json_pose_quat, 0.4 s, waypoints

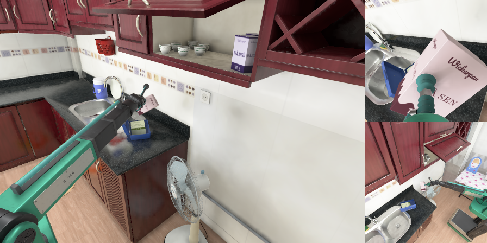R 802 466 1217, 70 63 -35, 61 -77 -16, 0. Camera 159 -557 1705, 61 64 -47, 73 -68 3
{"arm": {"position": [0.802, 0.466, 1.217], "rotation": [0.249, -0.790, -0.228, -0.511], "gripper": 0.000}}

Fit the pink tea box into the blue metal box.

{"arm": {"position": [0.839, 0.562, 1.102], "rotation": [0.378, -0.770, -0.182, -0.481]}}
